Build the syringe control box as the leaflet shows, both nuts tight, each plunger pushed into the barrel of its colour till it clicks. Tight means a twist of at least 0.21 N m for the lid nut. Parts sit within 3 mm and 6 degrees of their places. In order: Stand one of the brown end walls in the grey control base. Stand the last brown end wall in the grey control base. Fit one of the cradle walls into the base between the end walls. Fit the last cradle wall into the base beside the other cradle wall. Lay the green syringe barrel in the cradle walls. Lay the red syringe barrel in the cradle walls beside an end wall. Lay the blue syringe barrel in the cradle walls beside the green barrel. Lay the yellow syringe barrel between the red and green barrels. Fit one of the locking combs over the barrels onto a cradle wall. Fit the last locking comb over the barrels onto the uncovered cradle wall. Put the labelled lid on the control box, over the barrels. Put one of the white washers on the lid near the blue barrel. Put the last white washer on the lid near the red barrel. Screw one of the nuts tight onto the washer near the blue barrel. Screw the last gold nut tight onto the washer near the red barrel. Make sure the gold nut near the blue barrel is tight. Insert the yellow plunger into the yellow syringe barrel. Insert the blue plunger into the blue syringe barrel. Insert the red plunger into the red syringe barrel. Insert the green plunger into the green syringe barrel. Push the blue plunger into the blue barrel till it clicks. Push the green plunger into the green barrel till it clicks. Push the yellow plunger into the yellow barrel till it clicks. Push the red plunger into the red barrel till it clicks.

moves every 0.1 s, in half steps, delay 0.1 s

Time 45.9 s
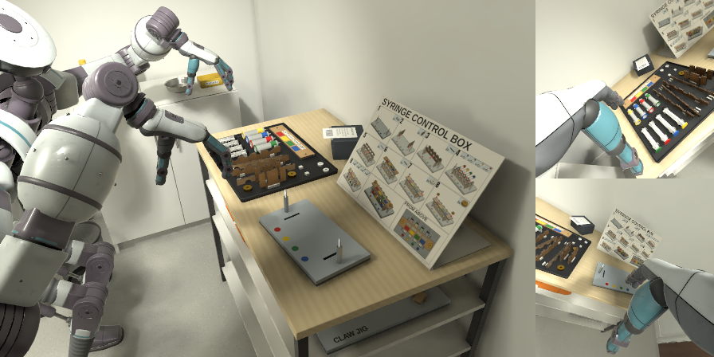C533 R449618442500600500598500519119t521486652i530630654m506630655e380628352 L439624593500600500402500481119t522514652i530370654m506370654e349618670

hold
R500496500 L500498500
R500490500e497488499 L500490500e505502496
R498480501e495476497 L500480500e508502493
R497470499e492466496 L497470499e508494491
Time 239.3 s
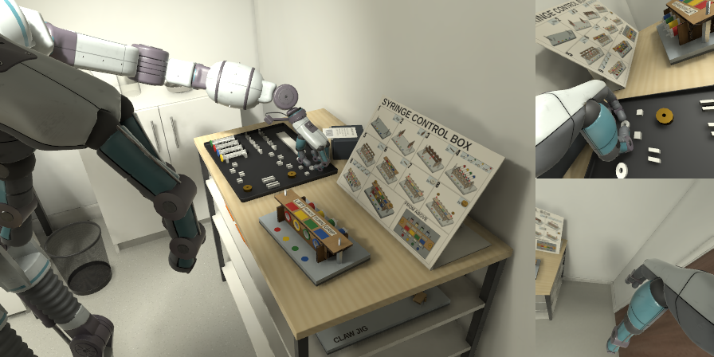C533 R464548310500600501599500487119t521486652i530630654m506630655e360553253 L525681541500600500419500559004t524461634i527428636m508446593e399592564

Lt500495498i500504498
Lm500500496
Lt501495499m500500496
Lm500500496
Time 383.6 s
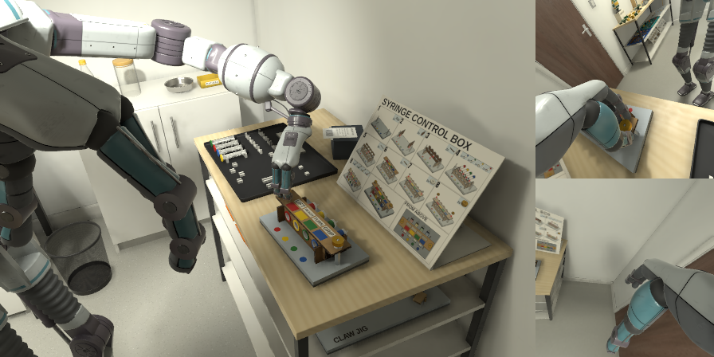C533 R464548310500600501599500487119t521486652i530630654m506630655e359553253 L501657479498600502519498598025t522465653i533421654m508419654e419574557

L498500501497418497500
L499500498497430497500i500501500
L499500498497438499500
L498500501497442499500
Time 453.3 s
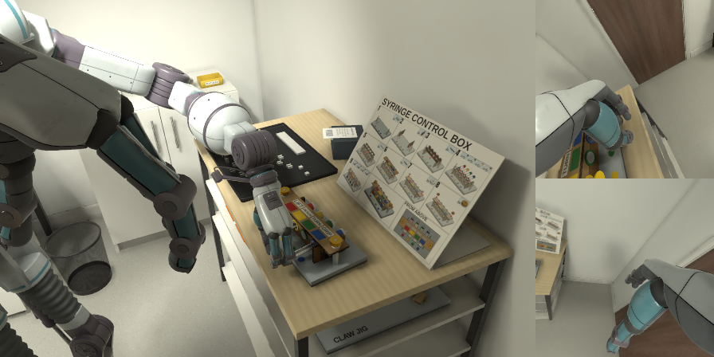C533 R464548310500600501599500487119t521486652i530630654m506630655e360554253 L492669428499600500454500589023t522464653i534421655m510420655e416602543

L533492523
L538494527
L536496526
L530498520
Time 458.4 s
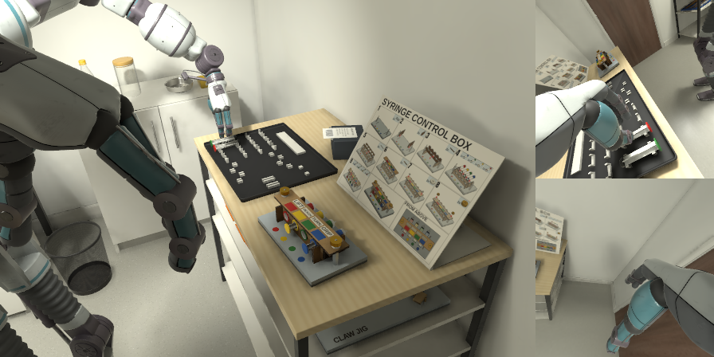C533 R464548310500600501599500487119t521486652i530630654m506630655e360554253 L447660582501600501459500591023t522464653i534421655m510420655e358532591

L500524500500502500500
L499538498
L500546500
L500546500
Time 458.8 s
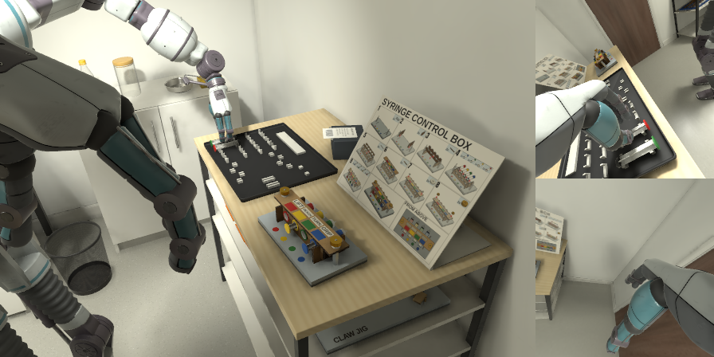C533 R464548310500600501599500487119t521486652i530630654m506630655e360554253 L447666582501600500460500592023t522464653i534421655m510420655e360535591

L500538500
L500526500
L500518500
L500508500
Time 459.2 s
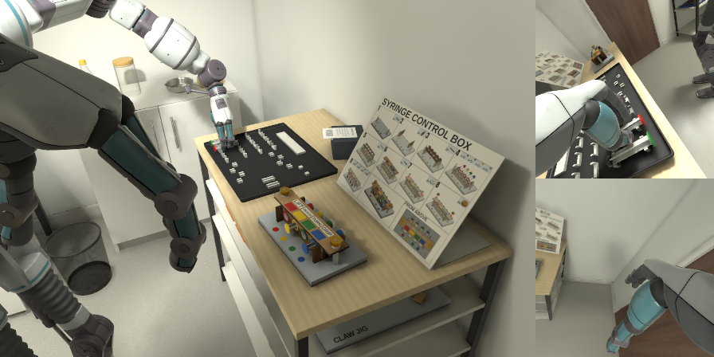C533 R464548310500600500599500487119t521486652i530630654m506630655e360554253 L447673582501600500460500592023t522464653i534421655m510420655e362541590

hold
Li500499499
hold
Lt500498500i500503500m500503500
Lt500495500m500506499
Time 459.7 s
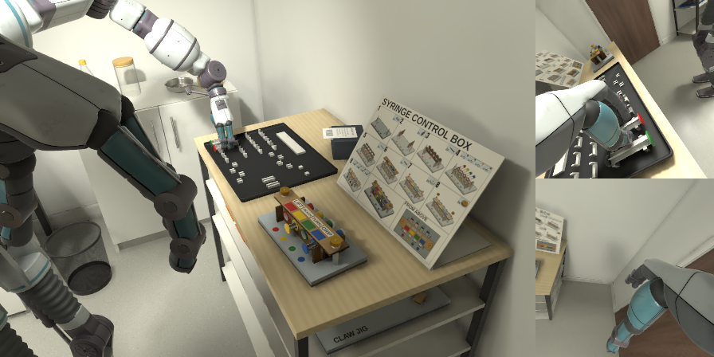C533 R464548310500600501599500487119t521486652i530630654m506630655e360554253 L447674582501600501460500592023t522464653i533421654m510420655e363542590

Li500504500m500506499
Lt499500500i500505500m500506500
Lt500501500i500505500m499500500
Lt500497500i500500499m499501500
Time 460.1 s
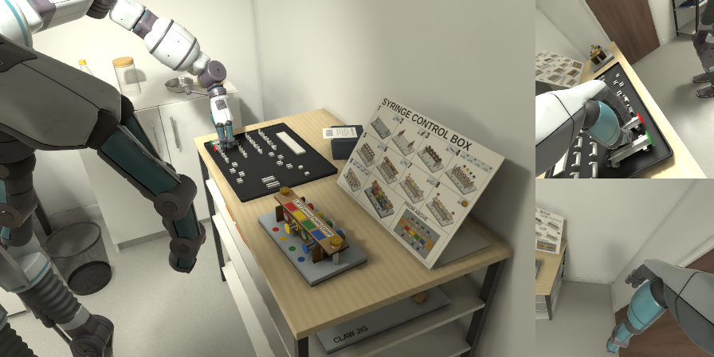C533 R464548310500600501599500487119t521486652i530630654m506630655e360554253 L447674582501600501460500592016t522462654i534426655m510426655e363542590

Lt500492498i500500499m499501499
Lt501488497i499501499m500504498
Lt501490497i499503499
Li499504499
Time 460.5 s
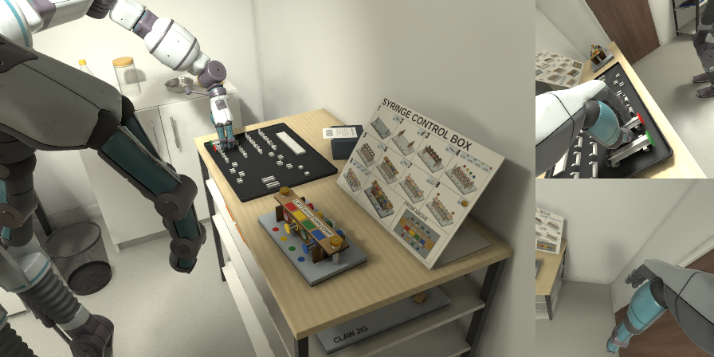C533 R464548310500600501599500487119t521486652i530630654m506630655e360554253 L447674583501600501460500592014t522460653i533425654m509426654e363541590

Lm500505498
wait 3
L499492498
L499484498
L500476500
L498472501
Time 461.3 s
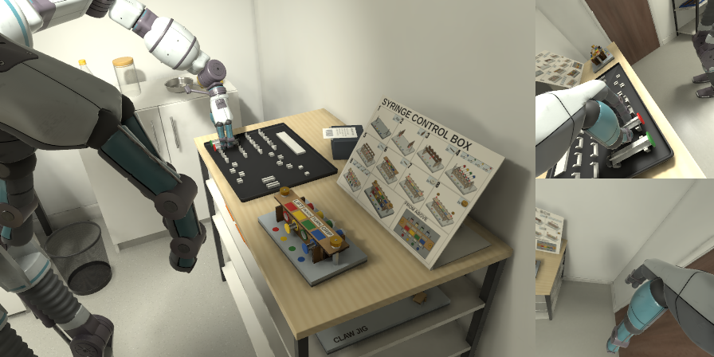C533 R464548310500600500599500487119t521486652i530630654m506630655e360554253 L447672582501600501460500592014t522460653i533426654m509426654e362540591

L500456500
L501440497
L504420486
L508414466
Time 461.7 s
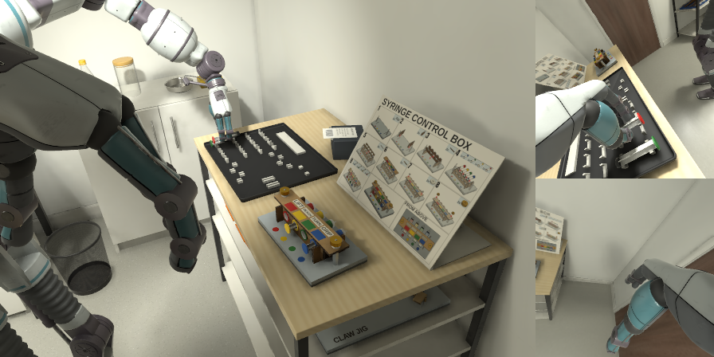C533 R464548310500600500599500487119t521486652i530630654m506630655e360554253 L447663582501600501460500592014t522460653i533426654m509426654e359534591

L518436433
L525468403498498501500t501490498
L529490389
L531494389498498501500
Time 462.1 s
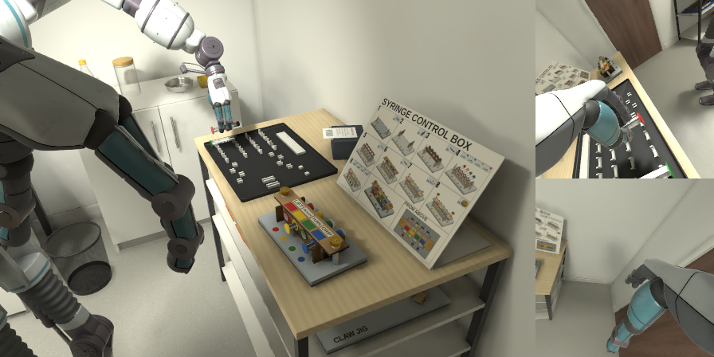C533 R463548310500600501599500486119t521486652i530630654m506630655e360554253 L450650569501600501460500591014t522460653i533426654m509426654e356526591

L530496387
L530496387500498500500
L528496388
L528494388497498499500
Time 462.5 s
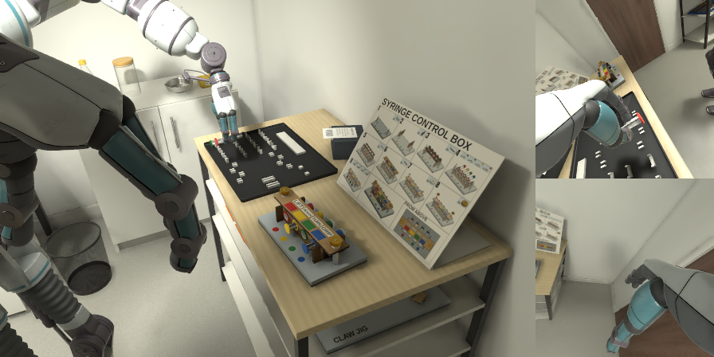C533 R464548310500600500599500487119t521486652i530630654m506630655e360554253 L456650546500600501458499591013t522460653i533425654m509426654e360531591

L530496387497498499500
L530496387
L530496387500498500500
L528496388
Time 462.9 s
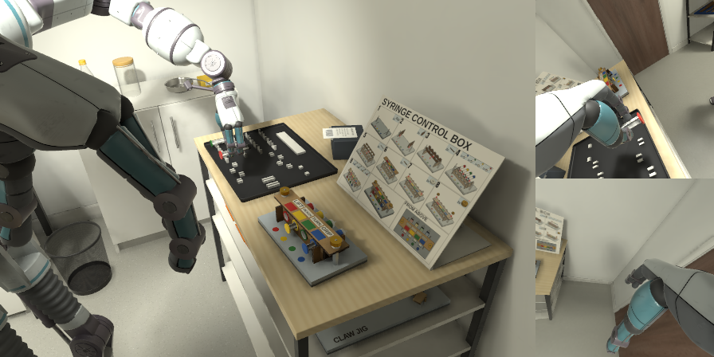C533 R464548310500600500599500487119t521486652i530630654m506630655e360554253 L463649522500600500457500590013t522460654i533425654m509426654e366542590

L530496387
L530496387498498501500e551574477
L530496387
L530494387499498498500
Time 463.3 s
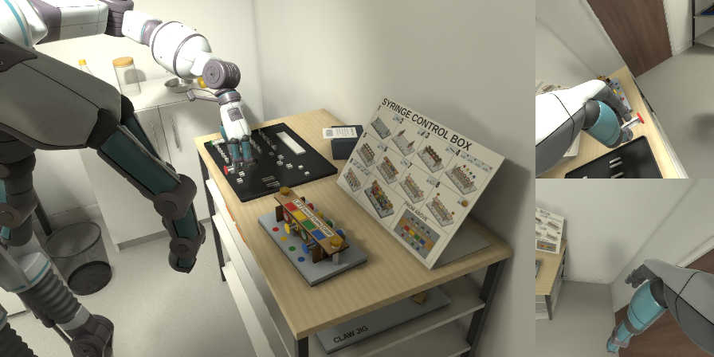C533 R464548310500600500599500487119t521486652i530630654m506630655e360554253 L469648498499600500456499590013t522460654i533425654m509426654e375559586

L528498386
L528496388500498500500
L528496388500498500500
L530500391
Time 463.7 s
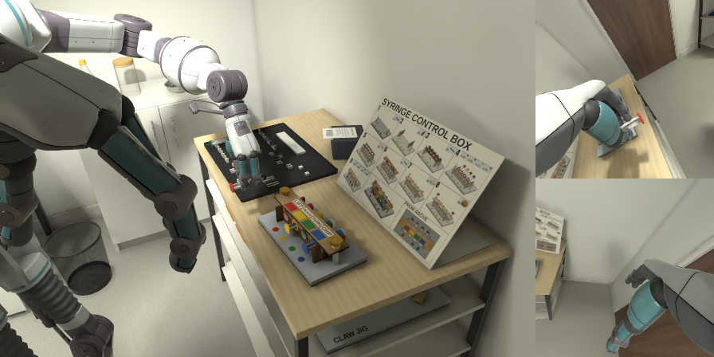C533 R464548310500600500599500487119t521486652i530630654m506630655e360554253 L475648474499600500455499589013t522460654i533425654m509426654e388575577

L523520410499498498500
L519542435
L508556466
L503558489
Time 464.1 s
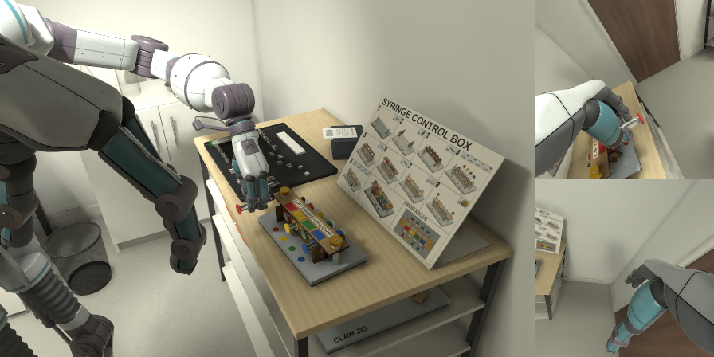C533 R464549310500600500599500487119t521486652i530630654m506630655e360554253 L480652455499600500453499588013t522460654i533425654m509426654e399588566

L498546501
L498530501
L501516502
L500510500
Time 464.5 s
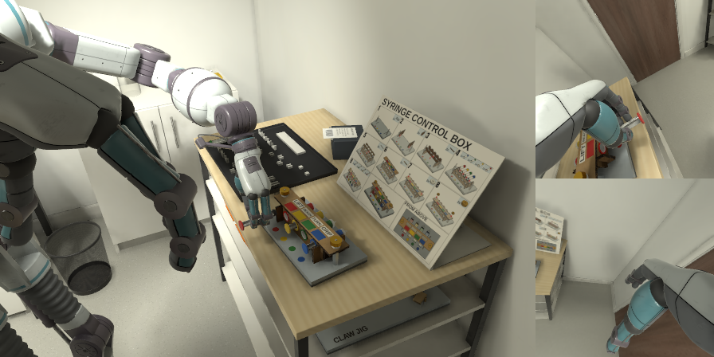C533 R464548310500600500599500487119t521486652i530630654m506630655e360554253 L480661453499600500454500589013t522460654i533425654m509426654e399593563

hold
hold
hold
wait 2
L506510504503502501500
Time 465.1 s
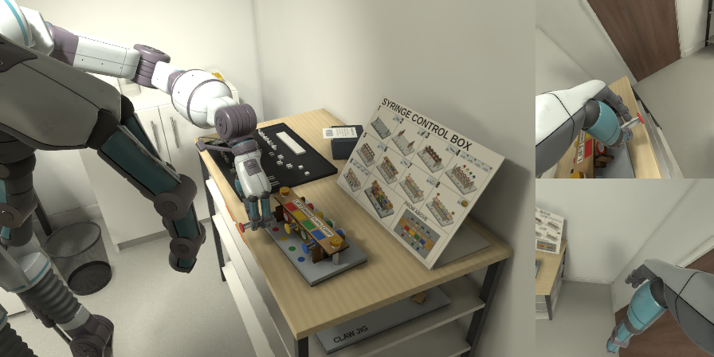C533 R464548310500600501599500487119t521486652i530630654m506630655e360554253 L480662453499600500454500589013t522460654i533425654m509426654e399593563

L513520508505502503500
L518524511505504503500
L520522510504504501500
L520514510
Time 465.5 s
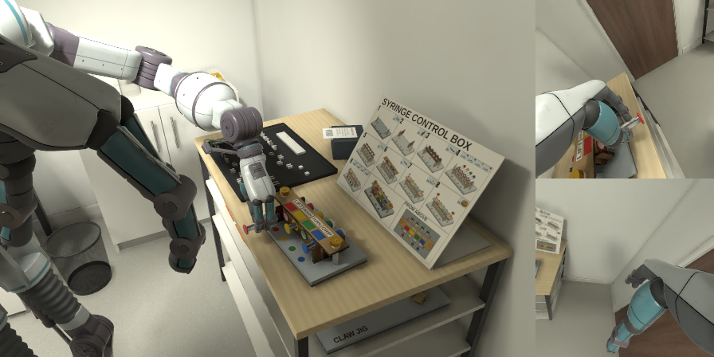C533 R464548310500600500599500487119t521486652i530630654m506630655e360554253 L483666455498600503456496590013t522460654i533425654m509426654e401594562

L518504509t500491497i500504499m499505498
L516498510e510492499
L513500506
L513500506
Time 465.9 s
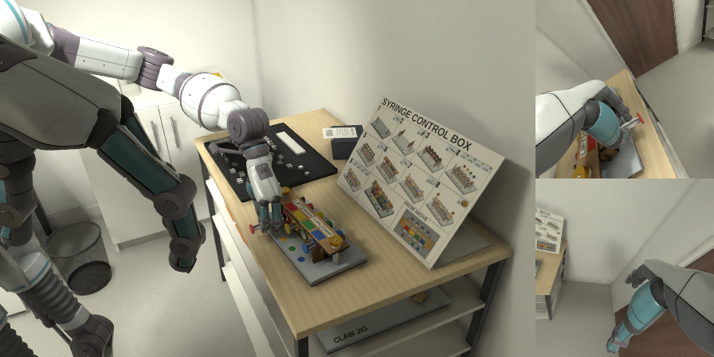C533 R464548310500600500599500487119t521486652i530630654m506630655e360554253 L487667457498600504456496590014t522460653i534425654m509426654e402594560

L513500506
L516498510
L518500511
L520500510
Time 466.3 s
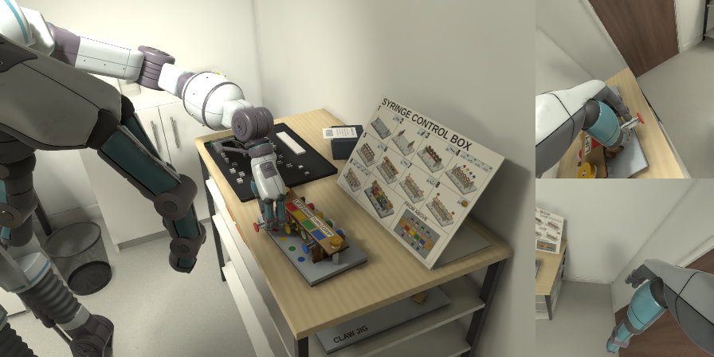C533 R464548310500600500599500487119t521486652i530630654m506630655e360554253 L490667459498600504456496590014t522460653i534425654m509426654e403594560

L518500509
L512500504
hold
hold
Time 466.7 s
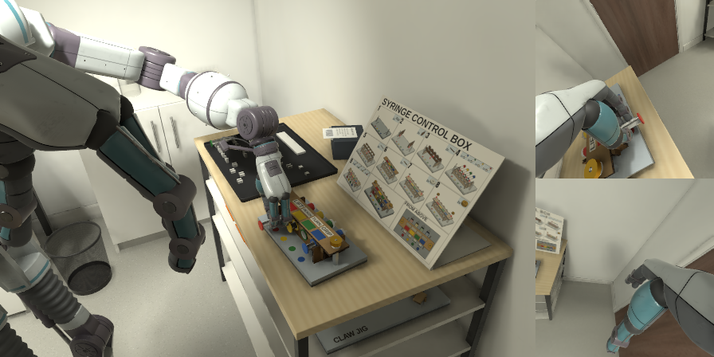C533 R464548310500600501599500487119t521486652i530630654m506630655e360554253 L492667460498600504456496590013t522460653i534426654m509426654e404594559

hold
Lt500493498i500503499m500503499
Lt500498500i500501500m500501500
Lt500501500i500499500m500499500
hold
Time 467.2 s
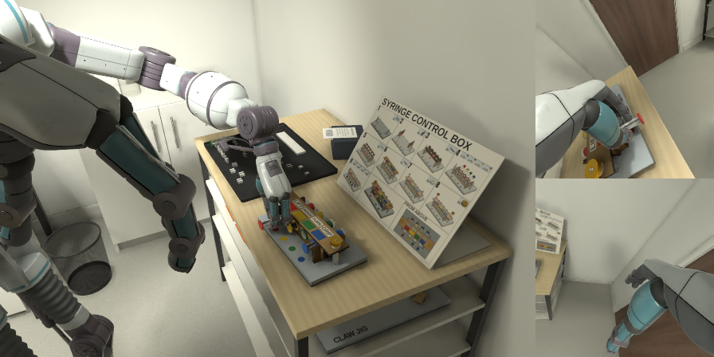C533 R464548310500600501599500487119t521486652i530630654m506630655e360554253 L492667460498600504456496590015t522461653i534425655m510426655e404594559

Li500499500m499499500
Lt500501500i500498500m499498500
Lt500503500i500496500m499496500
Li500497500m500495500
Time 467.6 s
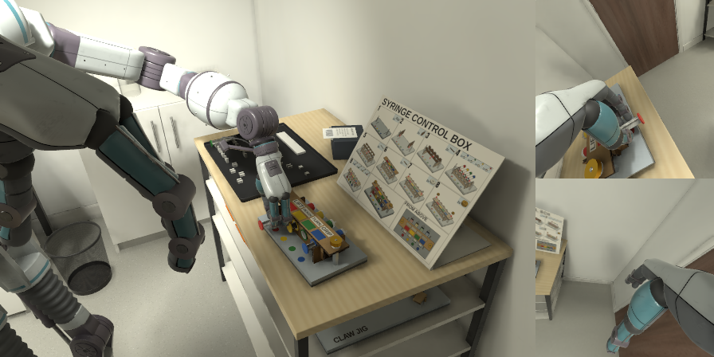C533 R464548310500600501599500487119t521486652i530630654m506630655e360554253 L492667460498600504456496590018t522462653i534424655m509425654e404594559

Lm500495500
Lt500500499m500495501
L504500501t500499500
Lm499496501
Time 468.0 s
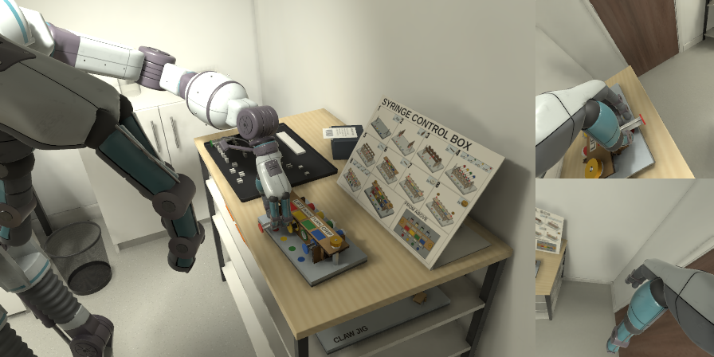C533 R464548310500600501599500487119t521486652i530630654m506630655e360554253 L492667460498600504456496590022t522464653i534421655m510422654e404594559

Lm499496501
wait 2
L504488501m499496502
L502476499
L491468497
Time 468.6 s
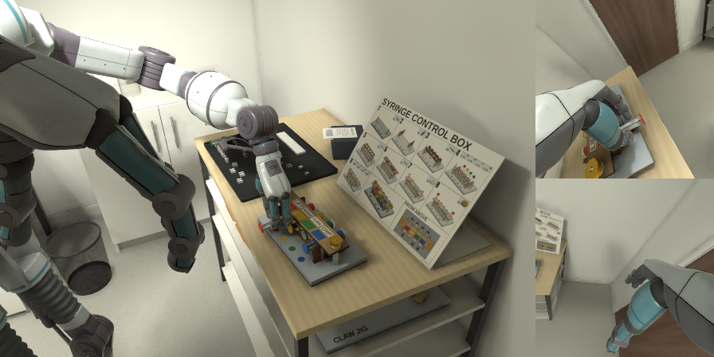C533 R464548310500600501599500487119t521486652i530630654m506630655e360554253 L492667460498600504456496590022t522464653i534421655m509421654e404593560

L470472493498498501500m500499500
L446482488m501502499
L432496485496496499500i500499500
L429508481496496499500
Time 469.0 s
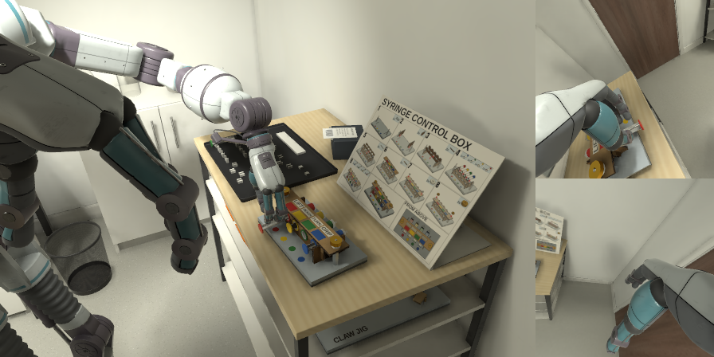C533 R464549310500600501599500487119t521486652i530630654m506630655e360554253 L487661458498600503455497589023t522464653i534421655m509418655e402591563

L436516485496498499500
L461528490
L489538497498500501500
L503542501
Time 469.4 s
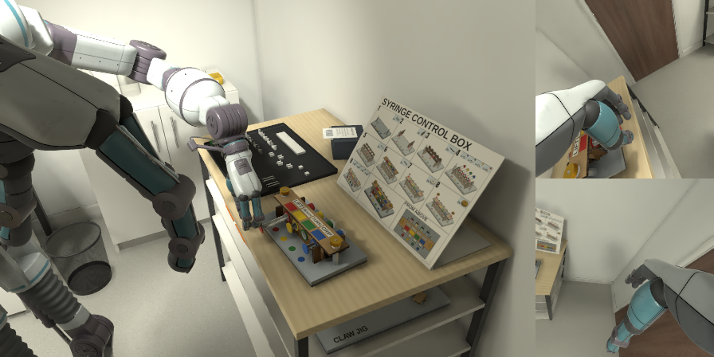C533 R464548310500600501599500487119t521486652i530630654m506630655e360554253 L474664455500600500454499589023t522464653i534420655m509420655e395591567

L508534504
L510518505
L513502506
L512490504
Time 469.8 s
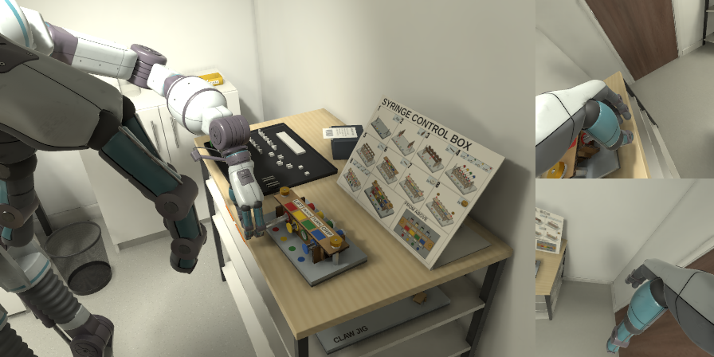C533 R464548310500600501599500487119t521486652i530630654m506630655e360554253 L476671456499600500454499589023t522464653i534420655m509420655e395594565

L513488506
L520490510
L528494516
L535496518
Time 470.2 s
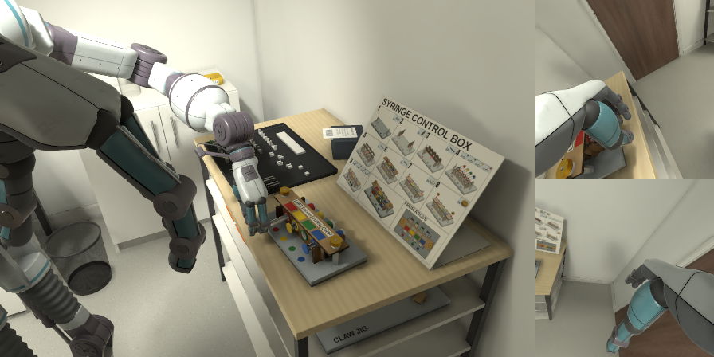C533 R464548310500600501599500487119t521486652i530630654m506630655e360554253 L479669458499600500454500589023t522464653i534420655m509420655e396593565

L538498521
L536500520e513494496
L530500515e511494496
L517498507
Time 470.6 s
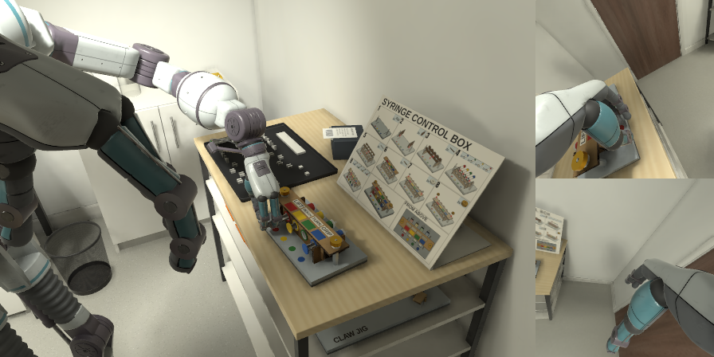C533 R464548310500600500599500487119t521486652i530630654m506630655e360554253 L486669462499600500454500589023t522464653i534420655m509420655e399592564

hold
hold
hold
hold
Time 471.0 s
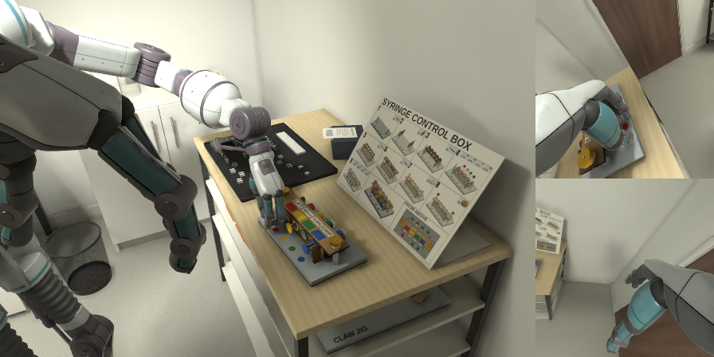C533 R464548310500600501599500487119t521486652i530630654m506630655e360554253 L488668462499600500454500589023t522464653i534420655m509420655e400592564

L491494497
L481484494
L481458494
L487434498
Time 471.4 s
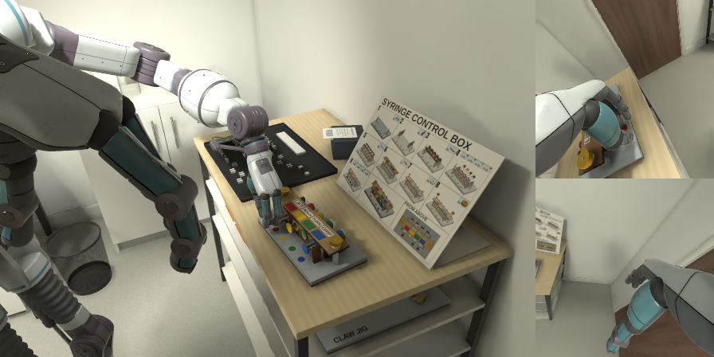C533 R464549310500600501599500487119t521486652i530630654m506630655e360554253 L486667462499600500454500589023t522464653i534420655m509420655e399591565

L488420521
L480426547
L472454575
L466484595500502500500
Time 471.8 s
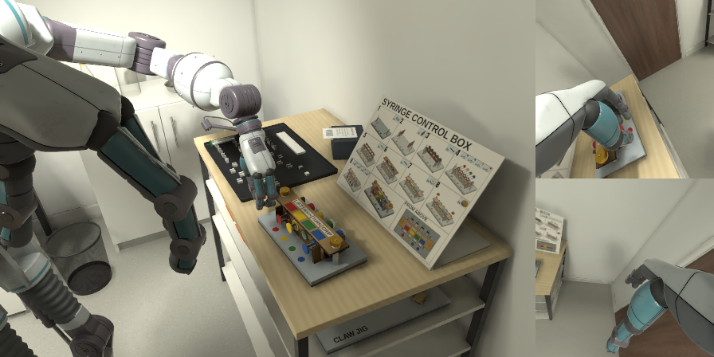C533 R464549310500600501599500487119t521486652i530630654m506630655e360554253 L483652466500600500454500589023t522464653i534420655m509420655e396583570

L466500608
L466504608
L465504606499502503500
L467504605
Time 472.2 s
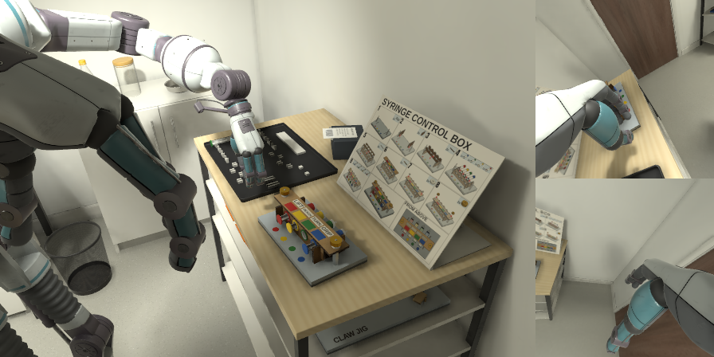C533 R464548310500600501599500487119t521486652i530630654m506630655e360554253 L476650487500600500454500589023t522464653i534420655m509420655e383569581

L467504605500502500500
L465504606
L466502608
L468502607501502502500
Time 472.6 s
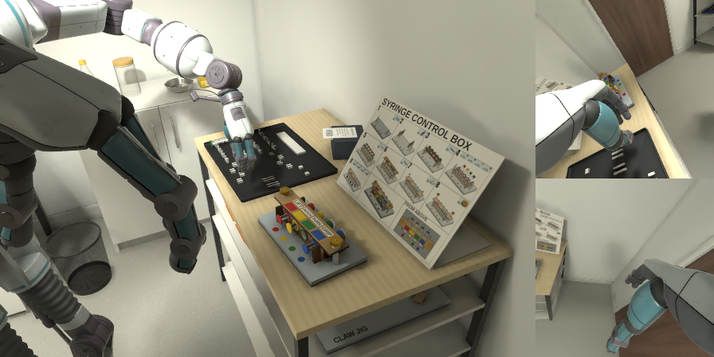C533 R464548310500600501599500487119t521486652i530630654m506630655e360554253 L469651509501600500456501590023t522464653i534420655m509420655e371553588

L467504605
L465504606501502502500
L465504606
L467504605500502500500
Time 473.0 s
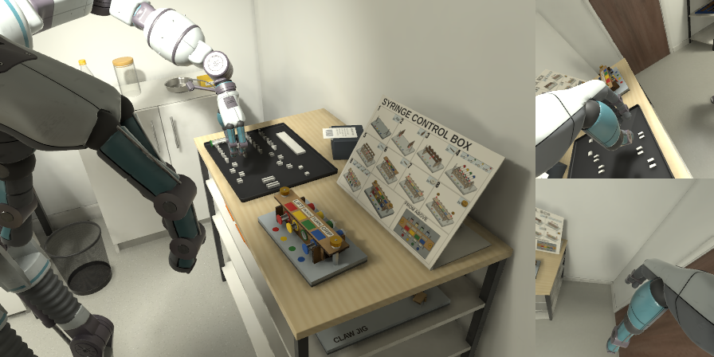C533 R464548310500600501599500487119t521486652i530630654m506630655e360554253 L462651532500600500457500590023t522464653i534420655m509420655e364538590

L465504606e477464501
L465502606e477470501
L467502605503502501500e479474501
L465506606503502501500e487482500
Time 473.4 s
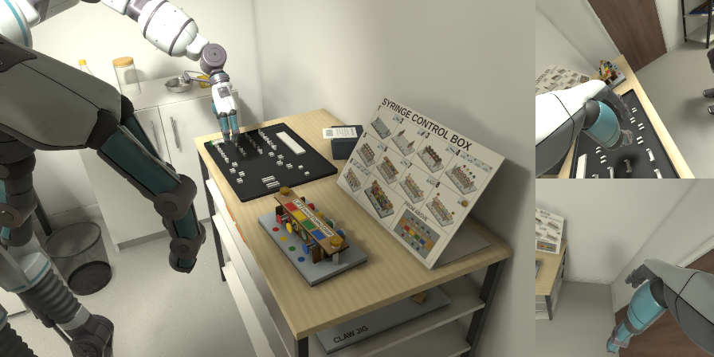C533 R464548310500600501599500487119t521486652i530630654m506630655e359553253 L455651554501600499458501591023t522464653i534420655m509420655e359529591

L468504607e485488501
L467504605500502500500e487490500
L466506602
L468512595
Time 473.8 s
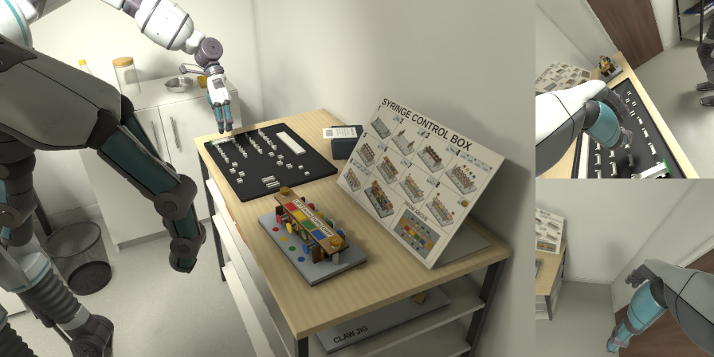C533 R464548310500600501599500487119t521486652i530630654m506630655e359553253 L448652577501600500459501591023t522464653i534420655m509420655e356526591

L480522568
L488536540503502501500
L495538516
L499526504
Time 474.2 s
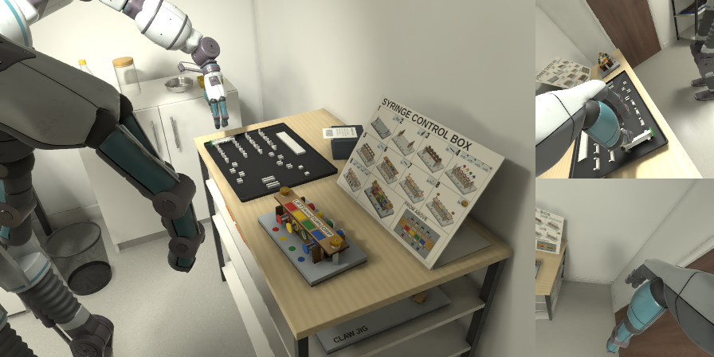C533 R464548310500600501599500487119t521486652i530630654m506630655e360554253 L443656591501600499460501592023t522464653i534420655m509420655e357529591

L500514500
L500506500
hold
hold
